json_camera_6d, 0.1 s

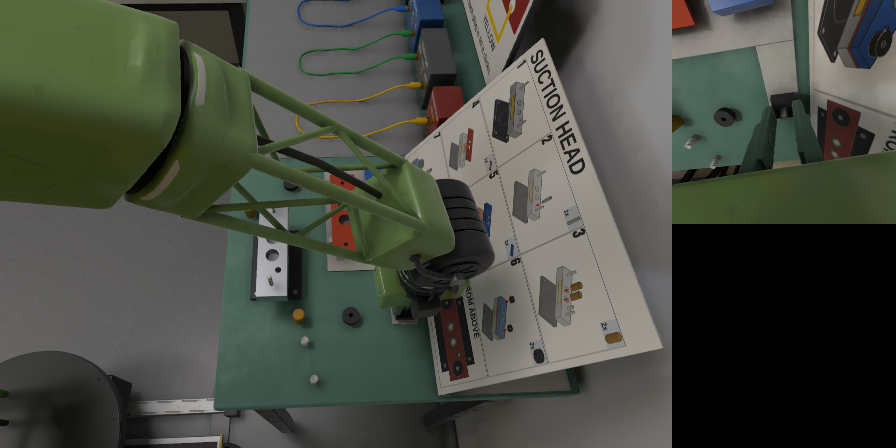R 106 127 678, -2 48 88, 99 -13 9, 22. Base. Camera 674, 2 -48 -88
{"arm": {"position": [0.106, 0.127, 0.678], "rotation": [-0.157, -0.869, 0.470, 0.987, -0.130, 0.090], "gripper": 0.022}, "base": [0.000, 0.000, 0.000]}

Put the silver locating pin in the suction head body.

{"arm": {"position": [0.106, 0.127, 0.678], "rotation": [-0.157, -0.869, 0.470, 0.987, -0.130, 0.090], "gripper": 0.000}, "base": [0.000, 0.000, 0.000]}
